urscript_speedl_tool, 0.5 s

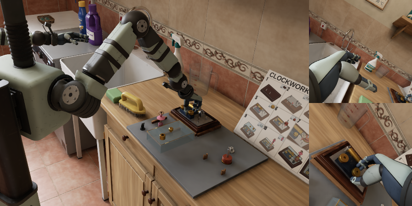R 180 687 1101, 0 100 1, 82 0 57, 31, tips 13 17 105, 20 61 105, 5 61 106, -9 34 55. L -341 491 1414, 93 15 -33, -33 0 -94, 81, tips 13 10 103, 18 -89 104, 3 -89 105, -11 -90 102. Base. Camera 761, 2 51 86, 100 -3 0

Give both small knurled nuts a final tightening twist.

speedl(in_tool([0.046, 0.001, -0.016, 0.01, -0.01, -0.80]), a=5) # right
rq_move(151) # right
set_thumb([0.000, 0.000, 0.000]) # right
set_index([0.000, 0.000, 0.000]) # right
set_middle([0.000, 0.000, 0.000]) # right
set_ring([0.000, 0.000, 0.000]) # right
speedl(in_tool([0.000, 0.000, 0.000, 0.00, 0.00, 0.00]), a=5) # left
rq_move(0) # left
set_thumb([0.000, 0.000, 0.000]) # left
set_index([0.000, 0.000, 0.000]) # left
set_middle([0.000, 0.000, 0.000]) # left
set_ring([0.000, 0.000, 0.000]) # left
set_base([0.000, 0.000, 0.000])
